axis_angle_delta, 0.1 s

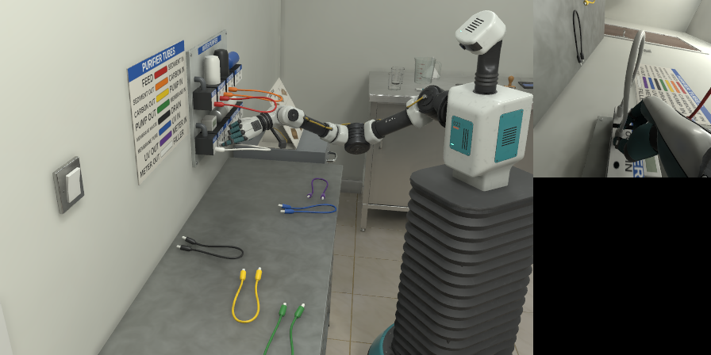R 659 -509 1032, 81 -41 -43, 54 80 26, 1, tips 15 36 124, 16 61 125, 6 45 63, -10 43 56, -22 42 51. Base. Camera 1299 1126 1668, -40 -82 -40, -90 44 0

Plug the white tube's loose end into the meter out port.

position: 0.1 -0.2 0.0; rotation: -0.88 0.23 -0.41 0.1; gripper: 0.2; thumb: 0.0 -0.2 0.0; index: 0.0 0.2 0.0; middle: 0.0 0.0 0.0; ring: 0.0 0.0 0.0; little: 0.0 0.0 0.0
base: 0.0 0.0 0.0
